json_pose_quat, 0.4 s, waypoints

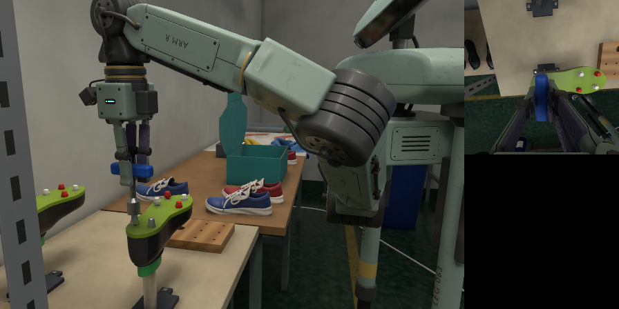R 663 87 267, 0 0 -100, -44 -90 0, 16. Camera 568 680 420, -12 -97 -21, -99 12 0
{"arm": {"position": [0.663, 0.087, 0.267], "rotation": [0.001, 0.974, -0.228, 0.000], "gripper": 0.016}}

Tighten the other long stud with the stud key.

{"arm": {"position": [0.662, 0.087, 0.261], "rotation": [0.000, 0.993, 0.119, 0.001], "gripper": 0.000}}
